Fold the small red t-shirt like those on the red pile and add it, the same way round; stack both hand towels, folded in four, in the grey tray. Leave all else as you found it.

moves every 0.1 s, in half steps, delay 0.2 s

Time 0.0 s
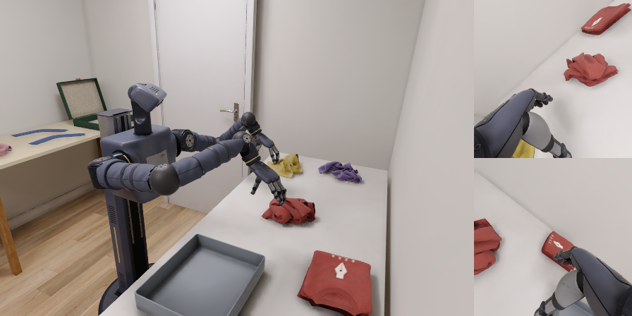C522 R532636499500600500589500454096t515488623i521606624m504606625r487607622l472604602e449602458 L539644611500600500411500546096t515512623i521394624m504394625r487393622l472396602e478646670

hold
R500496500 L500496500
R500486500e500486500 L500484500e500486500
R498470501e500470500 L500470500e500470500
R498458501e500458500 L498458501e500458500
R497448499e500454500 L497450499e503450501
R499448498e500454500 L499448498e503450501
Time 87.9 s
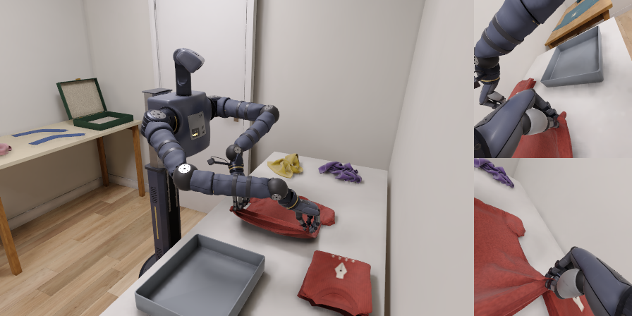C522 R569659486517598504595482525000t515538625i522552626m503550627r487547622l472549609e460614488 L503660520501600492479509597000t513457625i520445627m504446626r487453622l472451609e542586610

hold
hold
hold
hold
R491520488500498504500 L491522488503498501500e492542490
R483542479497498510500 L482542477507496502500e481574479
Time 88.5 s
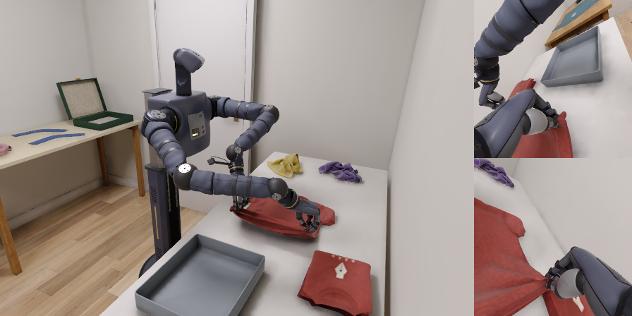C522 R569659486517598504595482525000t515538625i522552626m503550627r487547622l472549609e460614488 L503660520501600492479509597000t513457625i520445627m504446626r487453622l472451609e542586610

R480552476498498511500 L479552474509496501500e473582474
R481550478498496511500 L481548473507496502500e472568477
R479544480497496510500 L484544476507494502500e471560481
R481540484495498510500 L486542480507494502500e467562481
R481540484497498510500 L486540480504496500500e466562485
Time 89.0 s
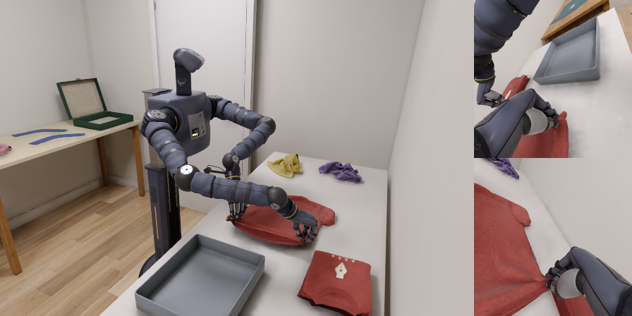C522 R564670481509600503596491528000t515538625i522552626m503550627r487547622l472549609e462616490 L499670514500600498475502597000t513457625i520445627m504446626r487453622l472451609e535604605

R483538485497496508500 L489540478500496500500e469556491
R485532489496498506500 L493534483500494500500e474544495
R487526494498498505500 L496526489e479536495
R487516499500498504500 L499518492e486528501
R487508505 L505510496e491520504
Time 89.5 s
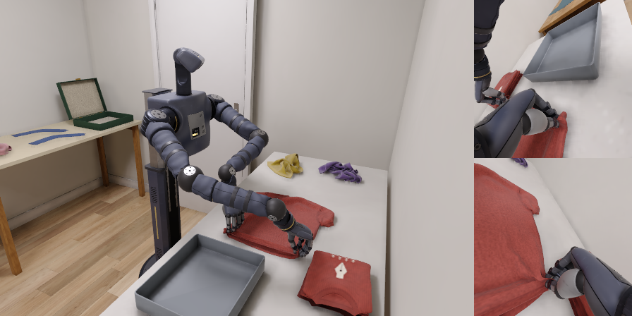C522 R559680477502600500595498530000t515538625i522552626m503550627r487547622l472549609e463618492 L496680509499600501471499596000t513457625i520445627m504446626r487453622l472451609e528617602

R491504505 L504504499497498499500
hold
L500500500500500500500
hold
hold
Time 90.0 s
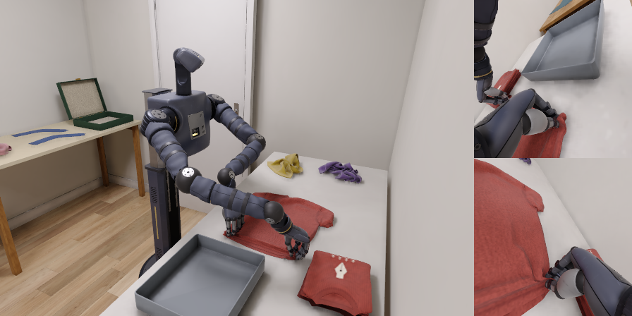C522 R557682477500600500595500531000t515538625i522552626m503550627r487547622l472549609e461618492 L497682508500600500470500595000t513457625i520445627m504446626r487453622l472451609e527620603

hold
Rt504532484i497479490 Lt506464483i500520492
Rt503521491i499490496m501497496r499507501l498506502 Lt504477490i500512494m500504496r499494501l498494501
R500500500t501499498i499508500m500510499r499521502l498516502 Lt503505499i503494499m500490499r499484501l498483501
Rt500483500i499517500m500521499r499523501l500522501 Lt504522500i503483500m500482500r499476500l500476500
Rt500479500i499520499m500524500r500520500l502521499 Lt503522500i502482499m500485499r500483499
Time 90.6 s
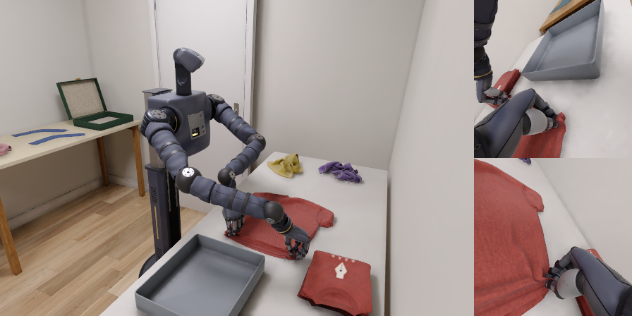C522 R557682477500600500595500531000t515538624i522552626m504551626r487551622l471552610e462618492 L497682508500600500470500595000t512456625i518444627m504444626r487449622l471448610e527620603

Rm501515499r501509498 Lt501521499i501485499m500488499r501492499
Rt500493500i500509499r501504498 Lt500509499i501495499m500495499r501494499l501495499
Rt500499500i500503500 Li500499500m500498500r501495500
hold
hold
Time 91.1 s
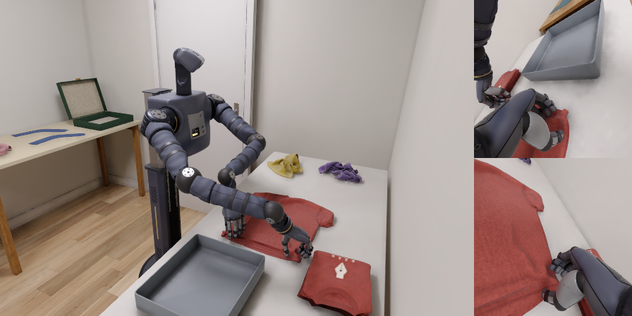C522 R557682477500600500595500531041t515518624i521574625m504575625r487574622l473576610e462618492 L497682508500600500470500595040t515481624i521425625m504425625r487428621l472425609e527620603

hold
hold
Le497512503
Le494520507
hold
R500498500 Le493516505
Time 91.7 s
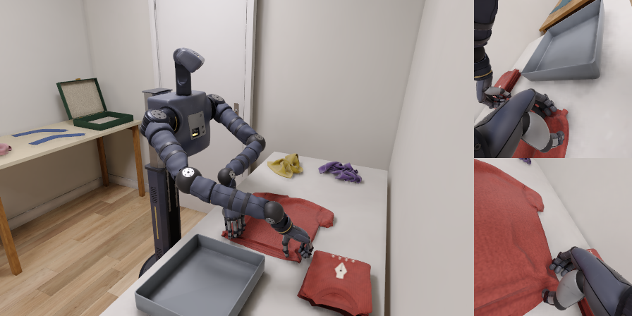C522 R557682477500600500595500531041t515519624i521574625m504575625r487574621l473576609e461618492 L497682508500600500470500595041t515481624i521426625m504426625r488425622l472424609e526622603

hold
R500498500 Le493518505
L501498502
R500498500
R500494500 L500494500
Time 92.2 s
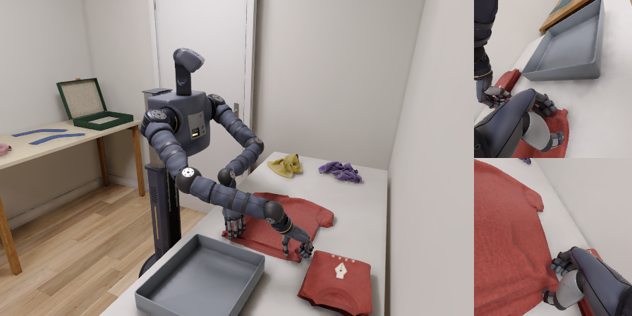C522 R557682477500600500595500531041t515519624i521574625m504575625r487574621l473576609e461618492 L497682508500600500470500595041t515481624i521426625m504426625r488425622l472424609e525626605

R498478501 L500478500
R498460501 L500458500
R497446499e486472480 L501444504
R496440500 L502440506
R494446500500502500500 L504448509500504500500
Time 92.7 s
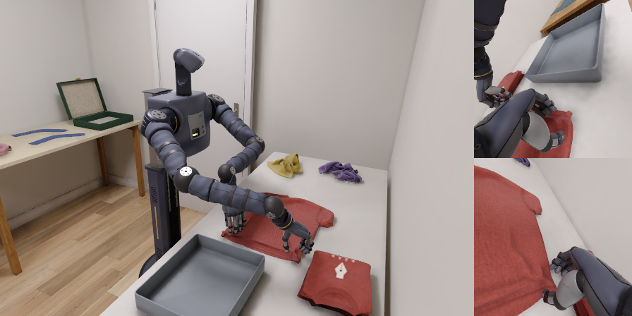C522 R557674477500600500595500531041t515519624i521574625m504575625r487574621l473576609e459615489 L497675508500600500470500595041t515481624i521426625m504426625r488425622l472424609e527623604

R491458499 L505462513500508500500
R490466495500504500500 L509468522500510500500
R488466496 L512470532500510500500
R484466498500504500500 L516472541500510500500
R482468498 L517474549501510502500
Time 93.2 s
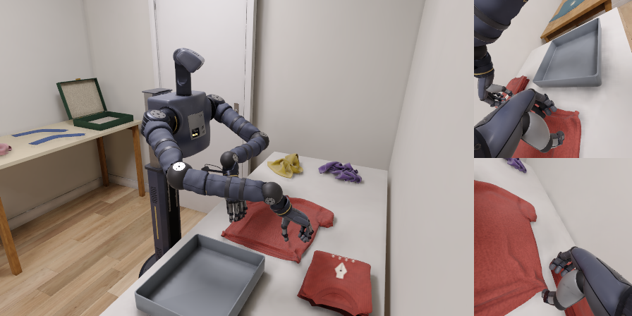C522 R554663476500600500596500528041t515519624i521574625m504575625r487574621l473576609e455610484 L499664513500600500476500597041t515481624i521426625m504426625r488425622l472424609e533618608

R479472495500504500500 L518476557503510501500
R477474496 L523478564502510499500
R474476495501504502500 L526480572500510500500
R473480496 L526482578500510500500
R470482495500502500500 L529486585500510500500e535486585
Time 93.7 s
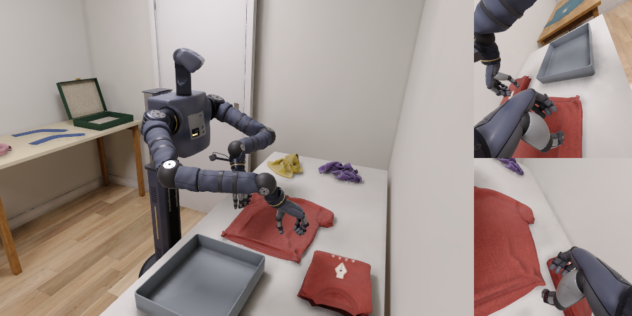C522 R548655475500600500597500525041t515519624i521574625m504575625r487574621l473576609e448607480 L505657529500600500486500599041t515481624i521426625m504426625r488425622l472424609e542616623

R467486493500504500500 L532490593501510502500e533480597
R465490492 L534494598503510501500e526484606
R466494494500502500500 L533496595502510499500e517488605
R480498497 L519498561
hold
